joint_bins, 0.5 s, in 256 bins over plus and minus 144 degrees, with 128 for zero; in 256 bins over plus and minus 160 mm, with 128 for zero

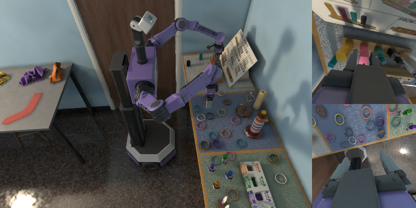R joints 147 55 55 105 -18 -119 82, 452 -269 313, 0 0 -100, 0 -100 0, 94. L joints 122 26 14 63 -9 -74 25, 619 379 97, 0 0 -100, 7 -100 0, 38. Torso joints 707. Base. Camera 268 -1084 1263, -10 64 -77, 100 5 -9

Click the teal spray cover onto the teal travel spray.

128 128 128 128 128 128 128 255 131 128 128 128 129 124 129 103 128 128 128 128
